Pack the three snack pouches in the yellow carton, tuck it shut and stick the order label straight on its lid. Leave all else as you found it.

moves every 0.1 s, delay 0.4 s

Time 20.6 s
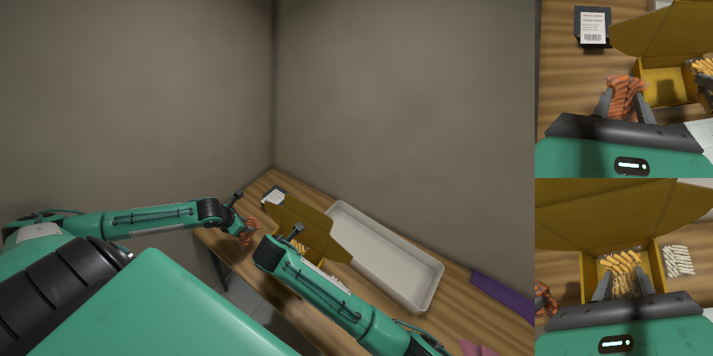C543 R524669337537582544577500436043e577637259 L482669364547582534559500419042e373604310

hold
hold
hold
hold
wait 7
R506506501498501501500
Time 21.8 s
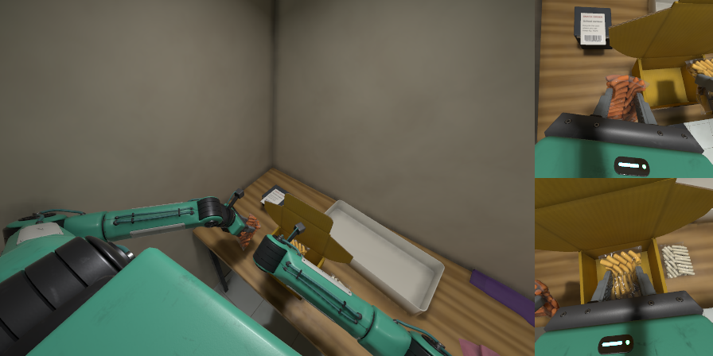C543 R524669337537582544577500436043e578637259 L483669364547582534559500419042e374604310

R512515505496501503500
R518525510493500506500
R519531512492500507500
R515536510494500505500
R507537506497500503500e497502498
R503537502e495503498
R501536500e493504497
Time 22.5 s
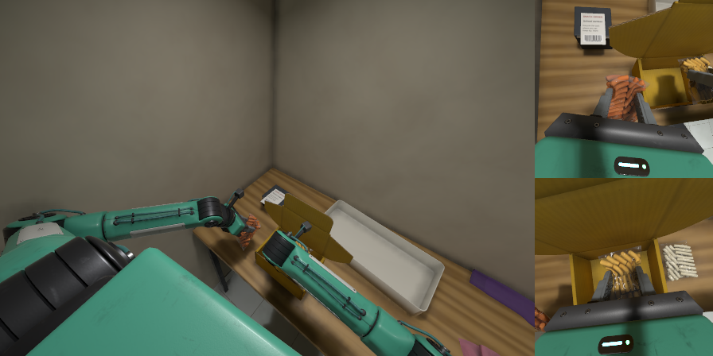C543 R529677340532587538577499436043e579637258 L483669364547582534559500419042e374604311

R500533498
R500526499
R501520499
R501515499500500500532
R500509498
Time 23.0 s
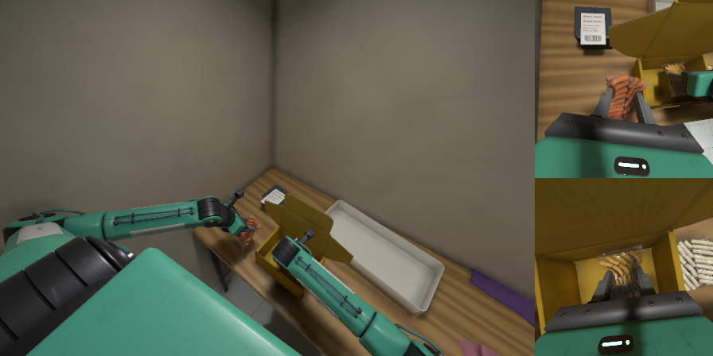C543 R532697343529590533576499435043e578639256 L483669364547582534559500419042e374604310

hold
R500499499
hold
hold
hold
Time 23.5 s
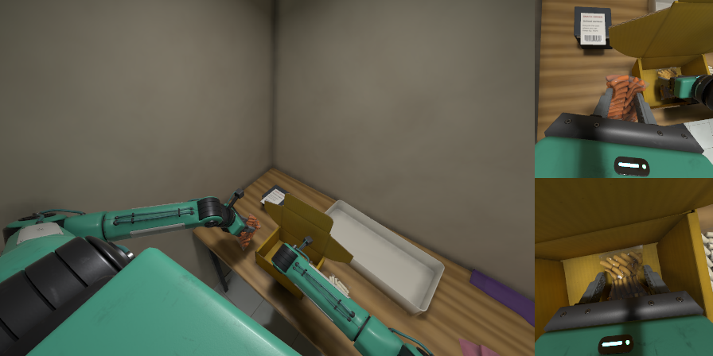C543 R532706343529590533576499435075e574641254 L483669364547582534559500419042e374604310

R500489498
R500478498 L501499498
R499464498e510494505 L508501495499498501500
R500456496501500500500e512493506 L516503491499496502500
R505453491503501497500e514494503 L526506488498494502500
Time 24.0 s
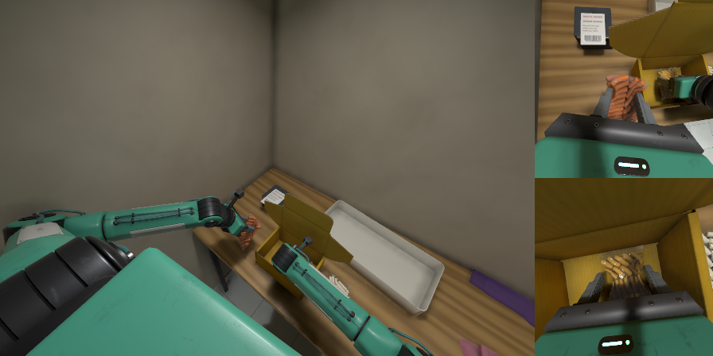C543 R532706343529590533576499435075e574641254 L483669364547582534559500419042e374604310

R511457486505503494535e515497498 L534508485498493503500
R513469483506503493500e514499495 L538509485497493503500
R515480483506503494500e514500493 L539509485497493503500
R518490481506502494500 L539509487497492504500
R522496477506500494500 L539508487497492504500
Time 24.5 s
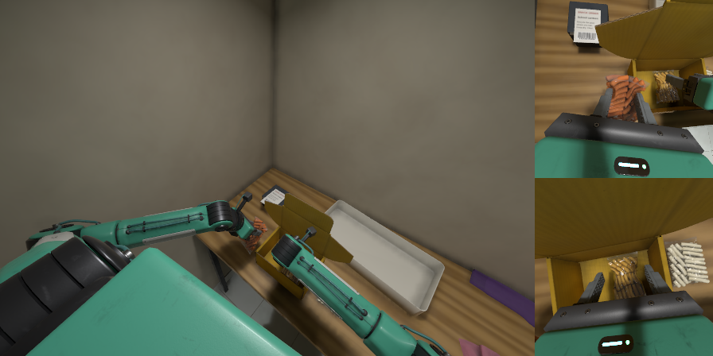C543 R533686340532588536576499435075e580639255 L491672361542584535564499423042e379613309

R530502469505499495500 L538510489497493503500
R535507463505498496500e537502467 L535515489497494503500e544526496
R533512463504498497500e537500466 L525523492498495502500e533520492
R528514467502497499500 L516530494499497501500e520514490
R519513476500498501500 L506535497e509508491
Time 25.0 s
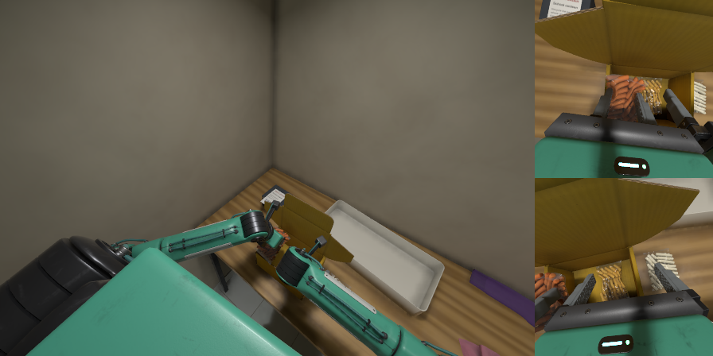C543 R542678330541580544574499433110e589640250 L511677354532588535574500432042e403635309

R511510484499499501500 L501535498e505506491
R505505492 L499530500
L500524500
R500503498 L500519499
L500514498500500500533
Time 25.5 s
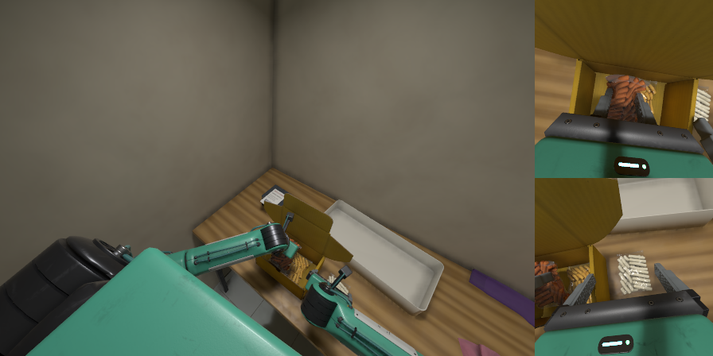C543 R556684315541577549577500436110e605640233 L520692352528590534578500437042e416644306

L500508499
R501502498498499499500
hold
hold
R501502497498500499500
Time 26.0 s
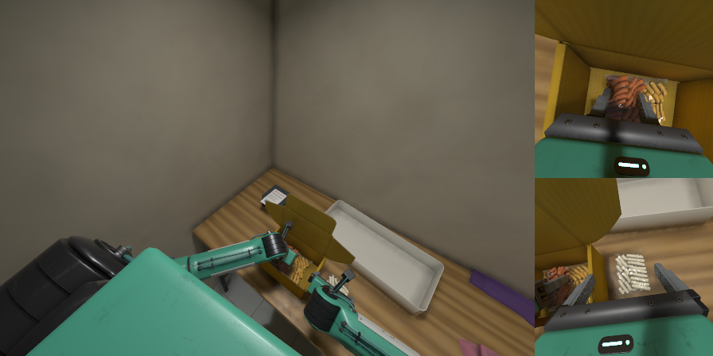C543 R557685314540577550577501436110e607640231 L520703352528590534578500437059e418646303

hold
hold
hold
hold
hold
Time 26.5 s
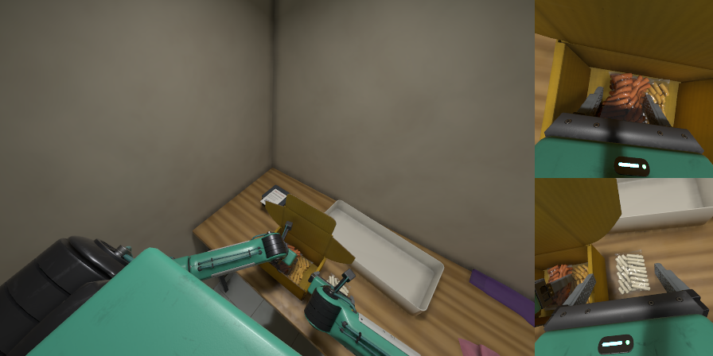C543 R557685314540577550577501436110e607640231 L520703352528590534578500437075e418646303

R504509498 L500489498
R508517498498501499500 L499476498
R514529499 L498462498500499499500e496496506
R520541502496502497500 L498454498499499498500e494495506
R524550506 L494452500495497493500e485492505
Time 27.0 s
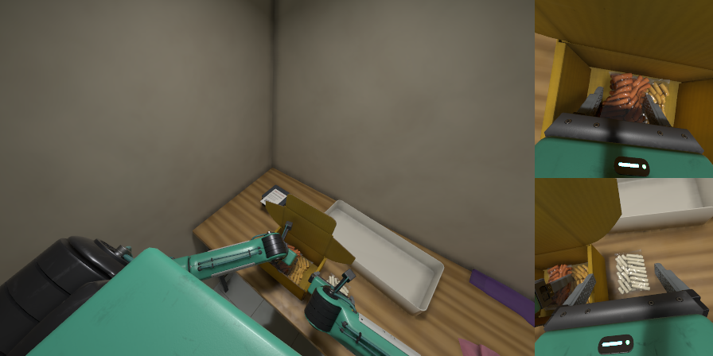C543 R557685314540577550577502436110e607640231 L520703352528590534578500437075e418646303

R520542514 L490453502491495488500e476489503
R508523510 L485457502488493484500e472487499
R503516503 L482462501486491483460e473486498
R502513500 L479464507480489484460e476485501
R503511501500500500460 L478464514474487486460e482486506
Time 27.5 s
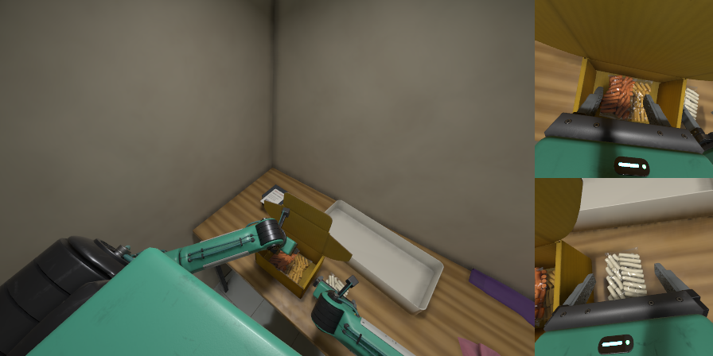C543 R563700316540577549576502435110e607641228 L518682352533589531579491440075e413643306

R503507502500500500460 L477466522469485488500e490487512
R501503501500500500460 L477469526466484491500e498490515
R500500499500500500460 L477472528464483494500
R500499498500500500490 L479474529463483497500
R500499498500500500490 L481479530463482501500
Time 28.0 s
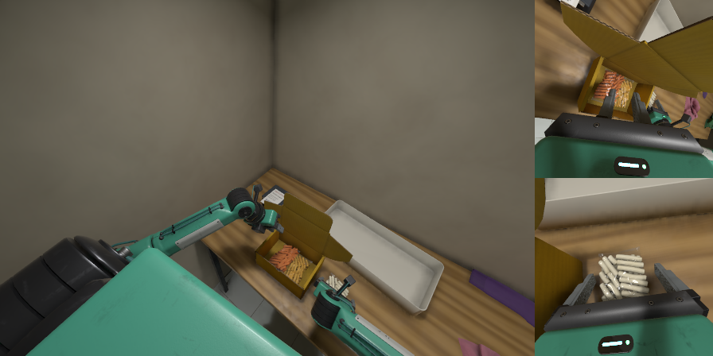C543 R566708319542577548576500435100e606642230 L508662357554584509581452467030e401636306

R500498499500500500490 L483485532463481504500
R500491499500500500490 L486493534464480508500
R501481499 L490500534465480511500
R501469499e510493503 L495509530470481514500
R500460498e511491505 L500516524476483516500
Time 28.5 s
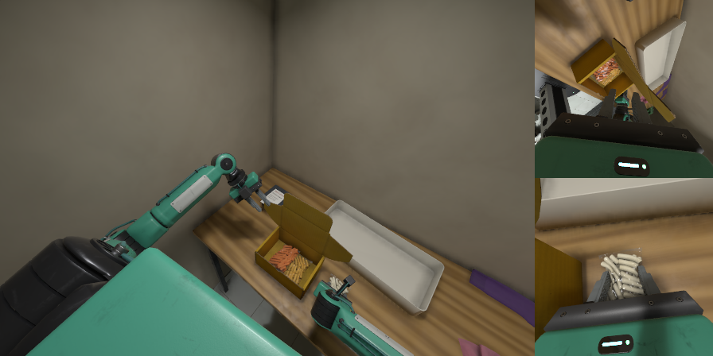C543 R566708319542577548576499435052e605642229 L497649373562575475578445530030e403631316

R497456496e510492504 L502518516484488515500
R494457492500501501500e507494504 L503515509492492511500
R487458487500501502500e503497504 L502509503497496506500
R480459483500501503500e499499504
R473460485500500504500e494501507
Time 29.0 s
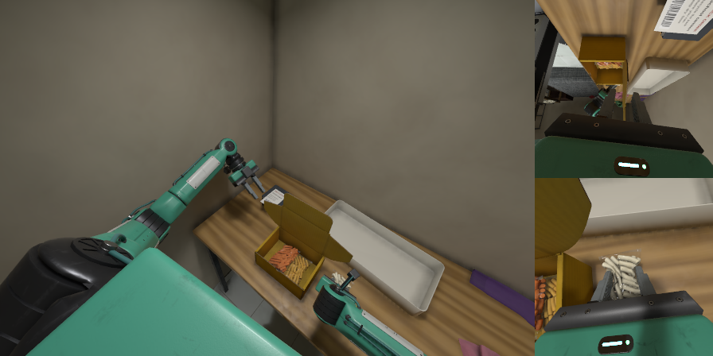C543 R566695318542577548576499435043e609639229 L493653388558568456566491574030e415626330

R469462491501499505500e489503512
R465469505502499506500e482504519
R463479518502499506500e476503525
R461489528501498504500e469502531
R461497532500498502500e465501534
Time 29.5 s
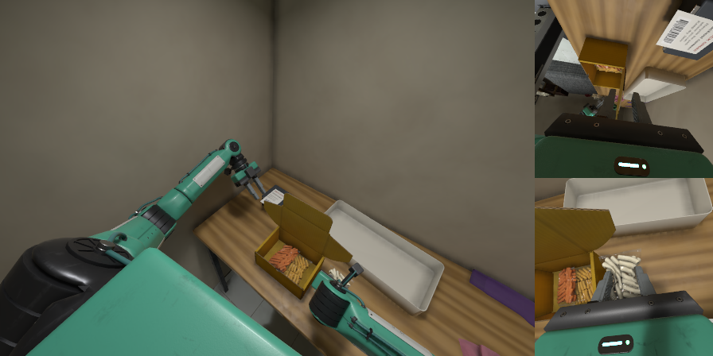C543 R556673312537580548576503435043e609638232 L494657390555570455563500578030e419625333

R461503534499499499500e461499535
R462506532497500497500e458496535
R465507528497501496500e458494532
R470507524497501496500e462493527
R478506516497500497500
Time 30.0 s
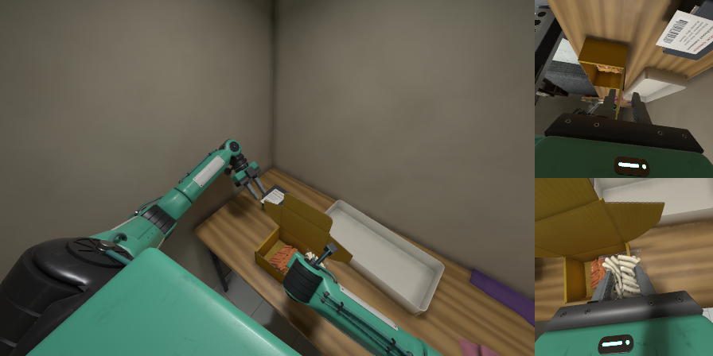C543 R536666324531581550577510437043e596639245 L494656390555571455563500578030e419625333

R486504509498500498500
R494501503499500499500
hold
hold
R500499499
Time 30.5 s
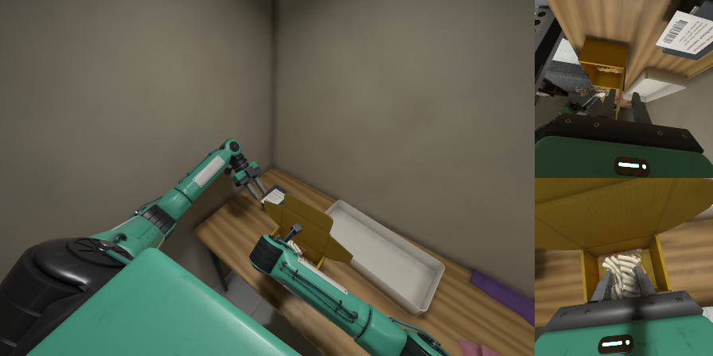C543 R521670337537582544576500435043e576637259 L494656390555571455563500578030e419625333

hold
hold
hold
hold
hold
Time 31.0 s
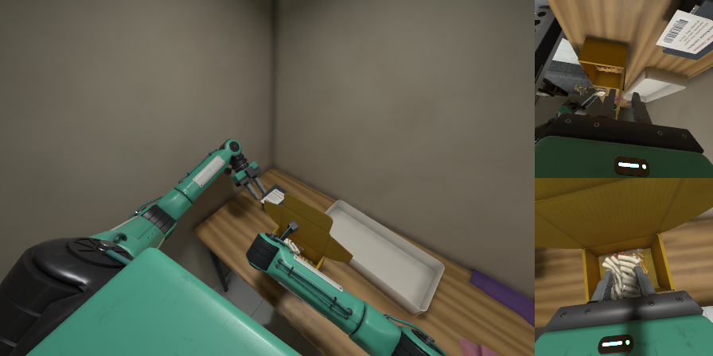C543 R520671338537582544576500435043e573636261 L494656390555571455563500578030e419625333

R505504503498500501500
R509510509496500503500 L500499498
R514518515494499505500
R516524518493499506500
R514530515494500506500e501497502
R509533510496500504500
R505534504
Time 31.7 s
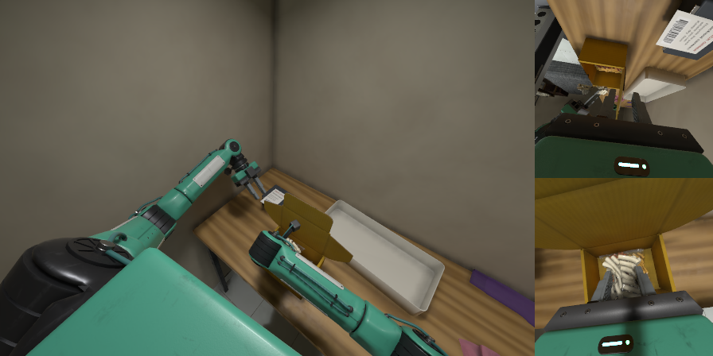C543 R522673340536584541576499435043e574636261 L494656390555571455563500578030e419625333

R501533500
R500528498
R501522498
R501517498
R500514498500500501532
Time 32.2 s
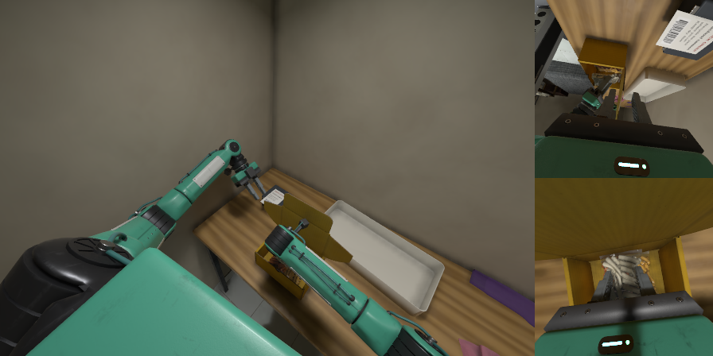C543 R527689347529590534577499436043e573636261 L494657390555571455563500578030e419625332

R500508499
hold
hold
hold
hold
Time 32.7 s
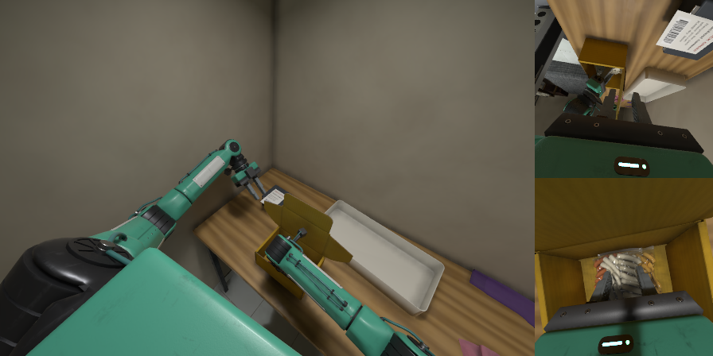C543 R527701347529590534577500436057e570639259 L494657390555571455563500578030e419625333

R500488498e504496505
R500477498
R500463496499498500500
R500455493498495501500
R500452489495489503500e522491505
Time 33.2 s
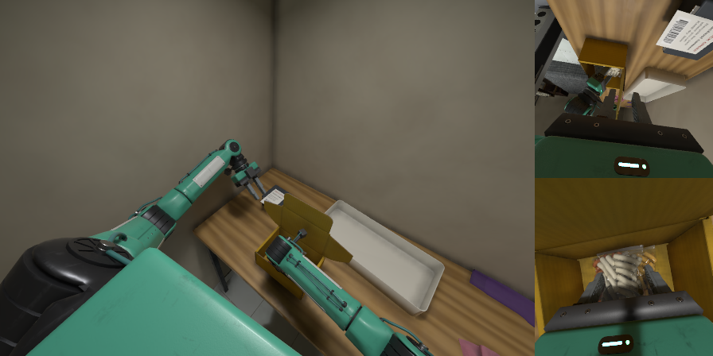C543 R527702347528590534577500436075e570639258 L494657390555571455563500578030e419625333

R502455484492482505460e528489504
R507459481491476506460e536488500
R513461480493471507460
R521461479496467507500
R527460478500463507500
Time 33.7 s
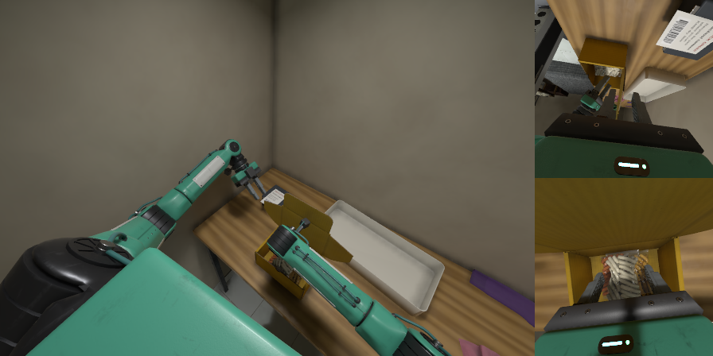C543 R527685346526591533580500440075e578636260 L494657390555571455563500578030e419625333

R533463478504461506500
R537467480506462506500
R539473484508465504500
R540479488510467503500
R541487491510470502500
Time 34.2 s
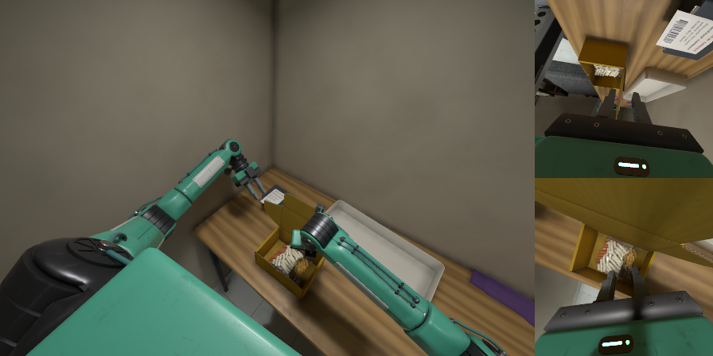C543 R535662335496595530600506492030e601629256 L494657390555571455563500578030e419625333

R541494493510474501500
R540503496510477500500
R537510499509480500500
R529512501507486500500
R519510502505492500500
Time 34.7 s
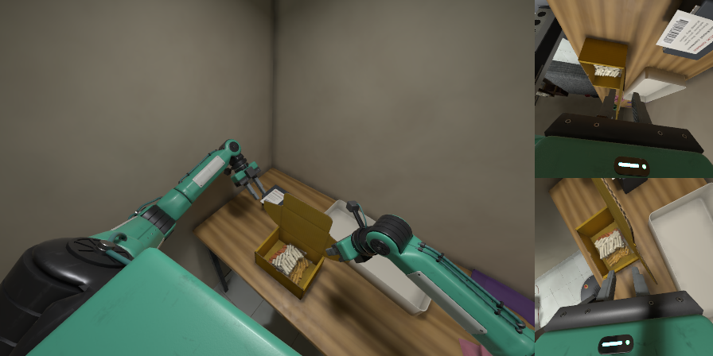C543 R554649328470590533584509553030e627618239 L493657390555571455563500578030e419625333

R508506501
R502502500
hold
hold
hold
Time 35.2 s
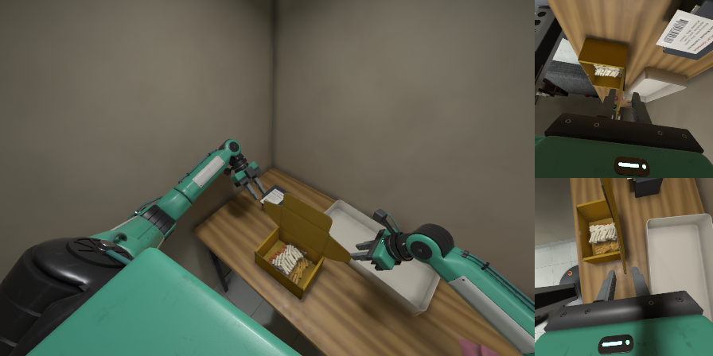C543 R570653328459585534564500577030e635614228 L493657390555571455563500578030e418625333

hold
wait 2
R495503501 L503504495
R490508503 L506511492500499500500
R486515506500499500500 L510516489
R486519508 L512516488
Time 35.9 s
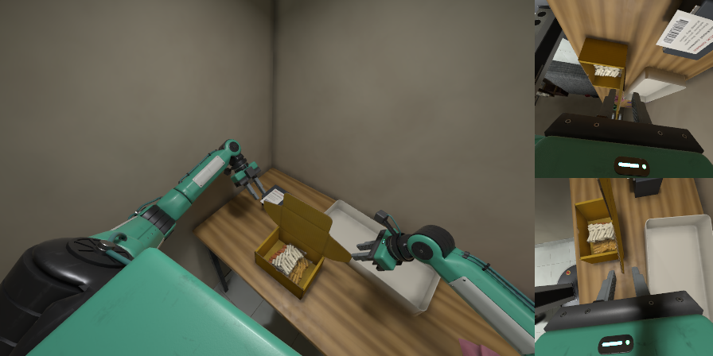C543 R571654328459585534564500577030e635615227 L493657390555571455563500578030e418625333

R486522509 L513516488
R489522507e489507511 L512515488
R491517505 L511512490
R495510503500500499470 L509508492500500500470
R497505501 L505505495
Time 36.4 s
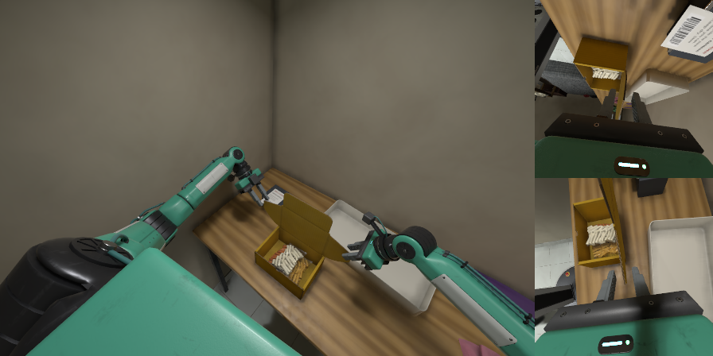C543 R565661331459585534563500577030e631618231 L498663386555571456562500578030e420628330

hold
hold
L500499499501499500500
R500499498501503500500 L499499498501497500500
R499499497501505501500 L498499497500495500500
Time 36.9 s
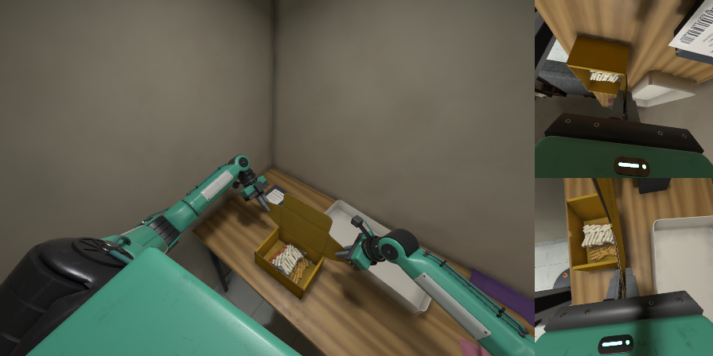C543 R562668334460585533563500577003e627621234 L502669383555570455563500578003e422631328

R497499495500510501500 L497499494500491500500
R495499494500515501500 L496499492500486500500
R492499492501521501500 L495499488500479500500
R490499491501525501500 L494499486500474500500
R487499491500529501500 L495499483500471500500e475515458
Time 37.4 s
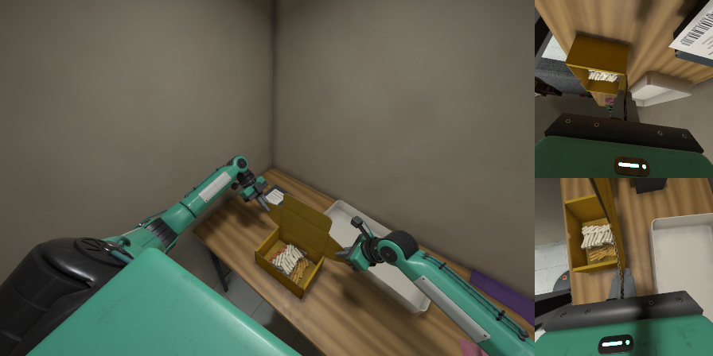C543 R561668334462585536567499574002e627621233 L501669382558570459558500581002e420632326

R486499493500531501500 L497499482500469500500e479516454
R485499495500532500500 L500499482501468500500e485516453
R484500497500532500500 L502499482501468500500e491516453
R484500498500532500500 L504499482500469500500e501517453
R484500500500532500500 L506499482500469499500e512520452
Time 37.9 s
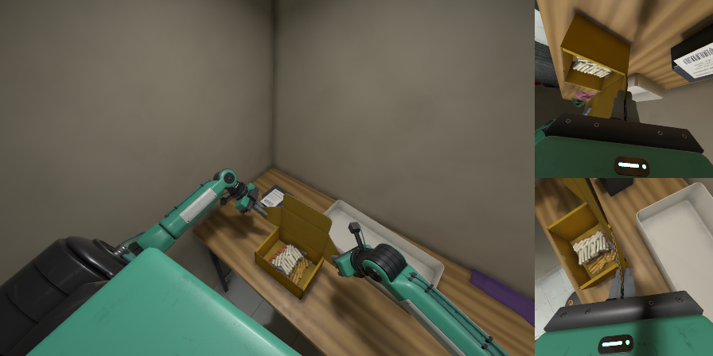C543 R557668330480585549592499539002e622629229 L499669376570570486519501598002e408637311

R484500502500531501500 L509498483500469499500e524523450
R484500503500530501500 L510498483500470499500e536525450
R486499504500528501500 L511498485501472499500
R487500504500525500500 L511499487501476498500
R489501503502520499500 L509500489502481496500
